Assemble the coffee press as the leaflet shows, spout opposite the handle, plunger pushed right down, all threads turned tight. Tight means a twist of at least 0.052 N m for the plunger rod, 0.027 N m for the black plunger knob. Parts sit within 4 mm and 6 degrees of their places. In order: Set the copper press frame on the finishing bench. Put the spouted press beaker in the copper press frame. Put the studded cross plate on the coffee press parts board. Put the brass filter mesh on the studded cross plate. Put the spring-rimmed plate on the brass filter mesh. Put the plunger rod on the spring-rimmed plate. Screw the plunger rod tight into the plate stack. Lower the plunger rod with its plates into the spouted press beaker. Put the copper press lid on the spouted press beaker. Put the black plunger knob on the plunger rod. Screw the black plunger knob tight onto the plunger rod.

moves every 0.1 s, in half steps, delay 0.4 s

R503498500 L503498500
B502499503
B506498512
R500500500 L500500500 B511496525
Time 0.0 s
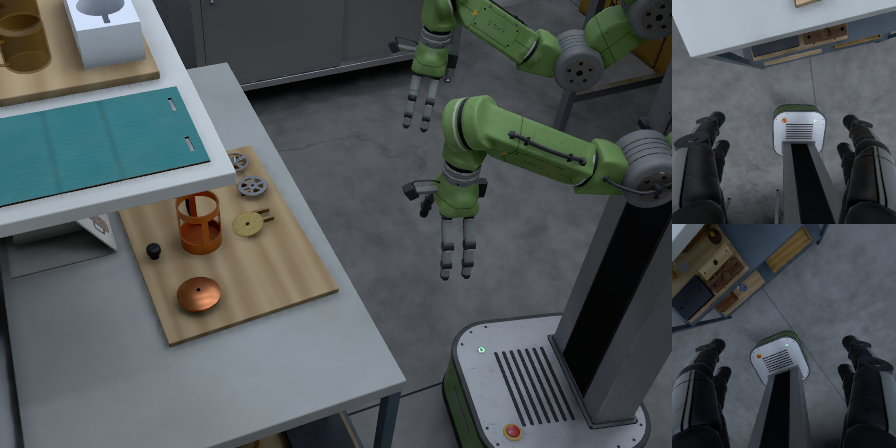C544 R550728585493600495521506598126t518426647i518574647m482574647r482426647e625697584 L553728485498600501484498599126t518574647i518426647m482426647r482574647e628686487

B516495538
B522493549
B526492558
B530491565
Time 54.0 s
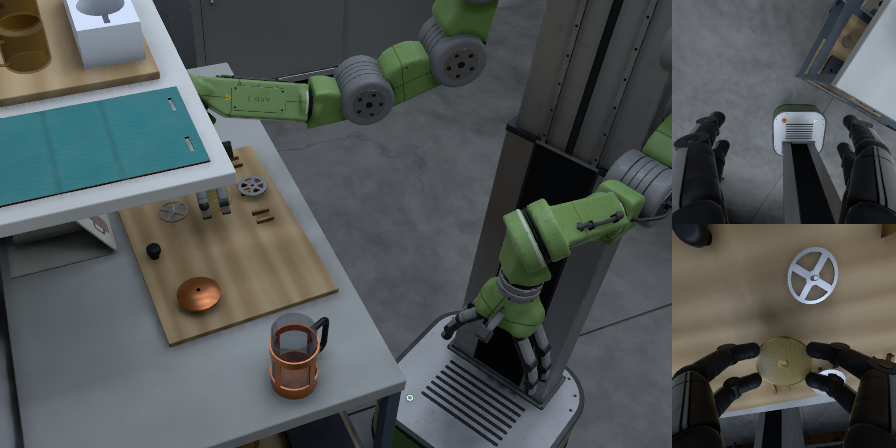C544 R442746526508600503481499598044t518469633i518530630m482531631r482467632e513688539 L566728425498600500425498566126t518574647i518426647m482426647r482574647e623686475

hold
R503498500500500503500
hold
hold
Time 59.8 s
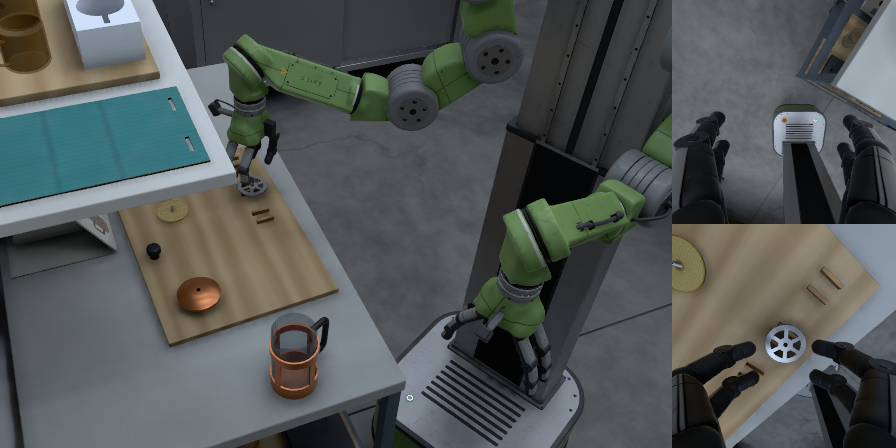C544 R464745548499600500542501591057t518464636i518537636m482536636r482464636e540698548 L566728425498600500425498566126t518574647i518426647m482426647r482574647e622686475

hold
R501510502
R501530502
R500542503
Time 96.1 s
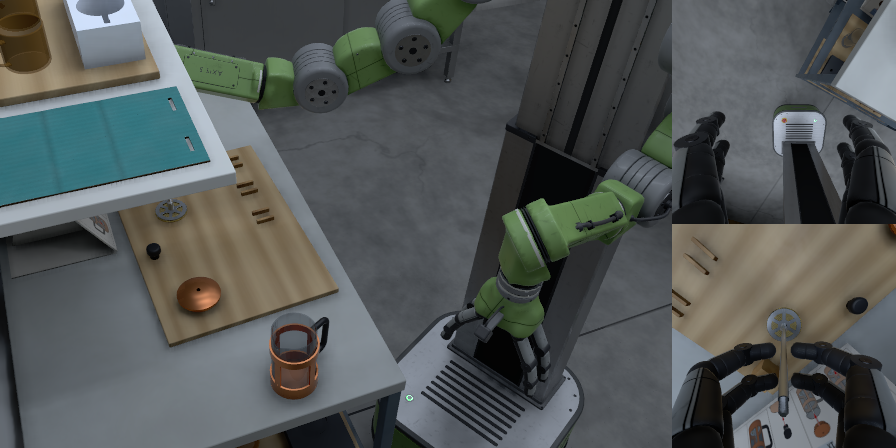C544 R420736530500600500485500401014t519485631i518515630m482515630r482486630e496683540 L566728425498600500425499566126t518574647i518426647m482426647r482574647e623686475

R517498490500384500500
R520498493500386500500
R519498496500386500500
R520498500500384500500
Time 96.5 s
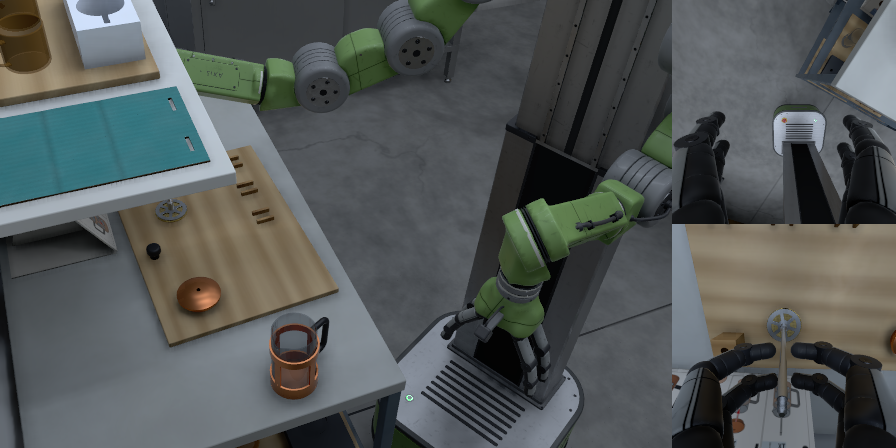C544 R421736526500600500566500424014t519485631i518515630m482515630r482486630e497683538 L566728425498600500425499566126t518574647i518426647m482426647r482574647e623686475

R520496503500384500500
R519498506501384502500
R517498510501384502500
R515498514502384499500
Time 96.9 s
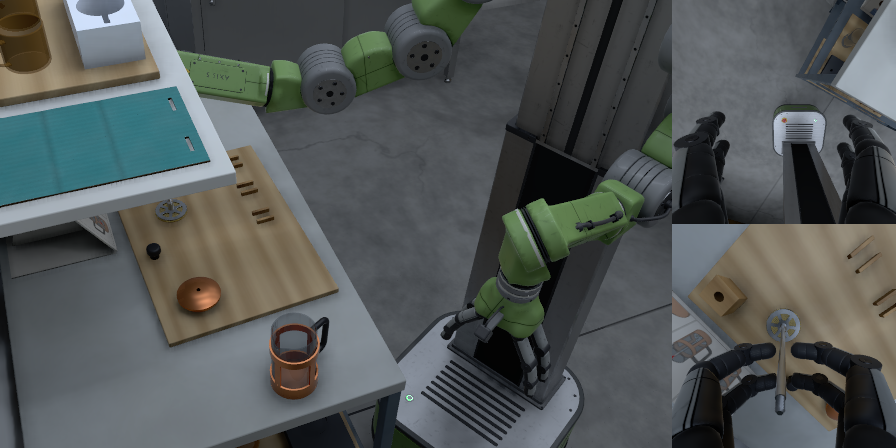C544 R425736525500600500600500499014t519485631i518515630m482515630r482486630e501683538 L566728425498600500425499566126t518574647i518426647m482426647r482574647e623686475

R512498516502384499500
R509498518500384500500
R506498518500386500500
R502498519502384499500
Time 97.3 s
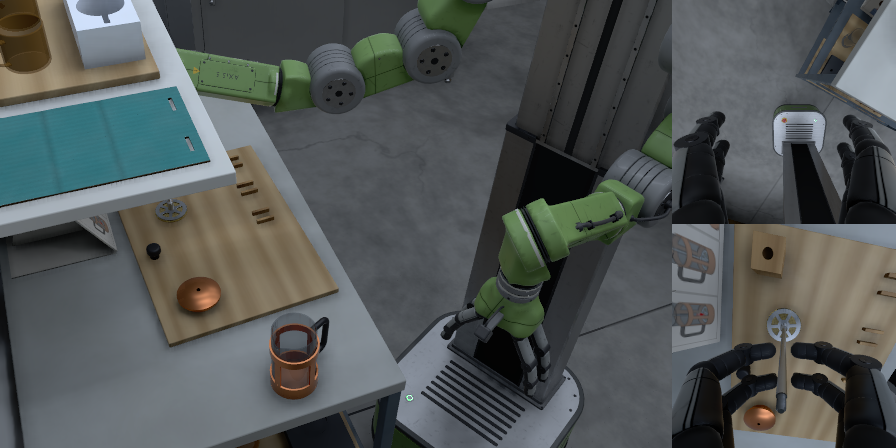C544 R428736526499600500565500576014t519485631i518515630m482515630r482486630e504683539 L566728425498600500425499566126t518574647i518426647m482426647r482574647e623686475

R499498516502394499500
R497496512500418500500
R498496507500448500500
R500498503500476500500
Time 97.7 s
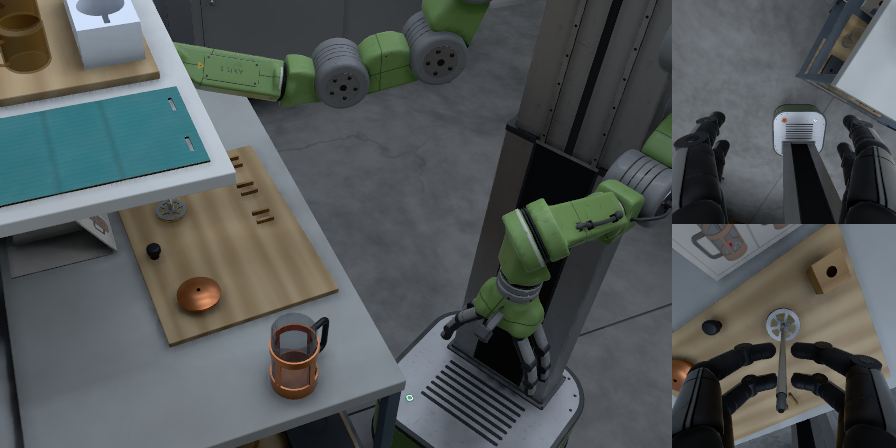C544 R429736530500600500486500599014t519485631i518515630m482515630r482486630e505680541 L566728425498600500425499566126t518574647i518426647m482426647r482574647e623686475

hold
hold
R504498499501500502500
hold
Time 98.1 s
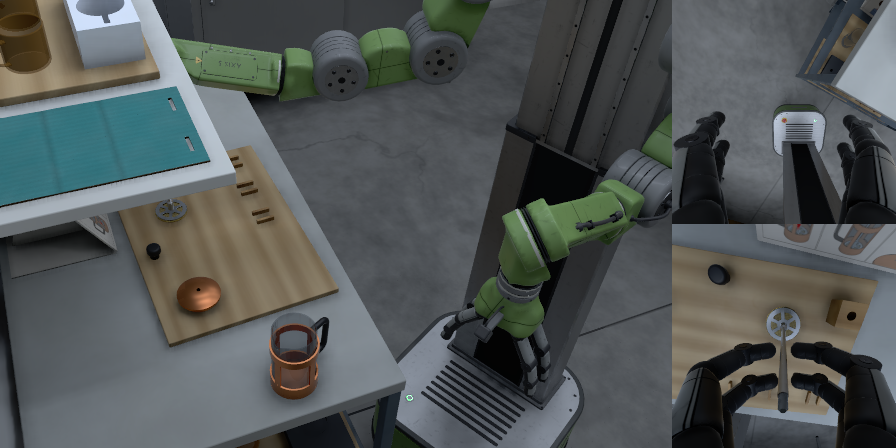C544 R428736532500600500437500578014t519485631i518515630m482515630r482486630e505678541 L566728425498600500425499566126t518574647i518426647m482426647r482574647e623686475

hold
Rt500506499i500495500m500495500r500505500
Rt500506499
Rt500505500m500495500r500505500
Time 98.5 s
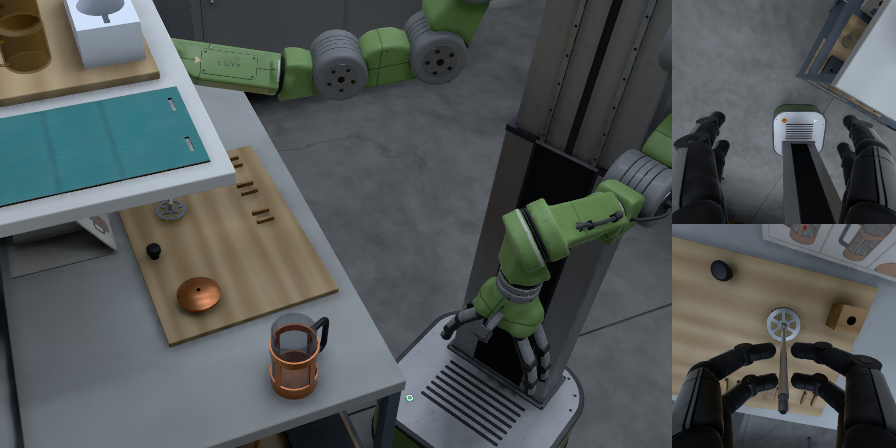C544 R428736532500600501437499577014t519485631i518515630m482515630r482486630e505678541 L566728425498600500425499566126t518574647i518426647m482426647r482574647e623686475

Rt500503500i500495500m500495500r500505500
Rt500498500i500501500m500495500r500505500
Ri500501500m500495500r500505500
Rt500503498i500495497m500496497r500504497
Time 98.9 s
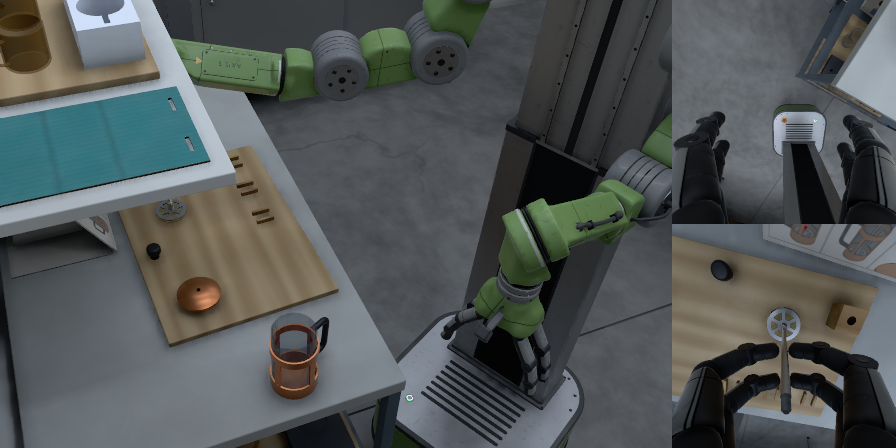C544 R428736532500600501437499577005t519490630i518511630m482511630r482490630e505678541 L566728425498600500425499566126t518574647i518426647m482426647r482574647e623686475

Rt500508496i500488493m500491493r500509493
R503500500t500511494i500484490m500486489r500514489
R503504500i500485491m500487491r500513491
R503506500498510501500t500509495
